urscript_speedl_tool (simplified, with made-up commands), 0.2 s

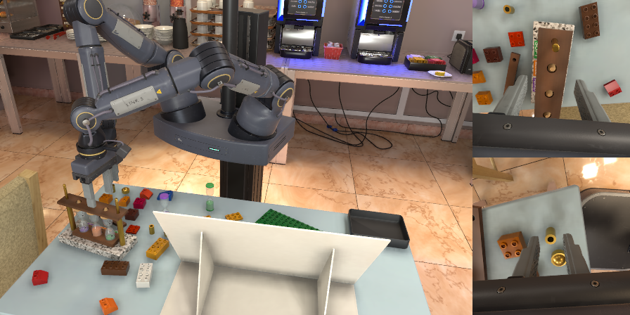R -395 697 1091, 0 100 0, 33 0 94, 30. L -334 574 825, 0 100 0, -35 0 -94, 60. Base. Camera 742, 1 48 88, 100 -3 0

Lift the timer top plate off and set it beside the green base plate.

right: speedl(in_tool([0.000, 0.000, 0.000, 0.00, 0.00, 0.00]), a=5)
right: rq_move(187)
left: speedl(in_tool([0.000, -0.002, 0.019, 0.01, 0.00, 0.01]), a=5)
left: rq_move(117)
set_base([0.000, 0.000, 0.00])
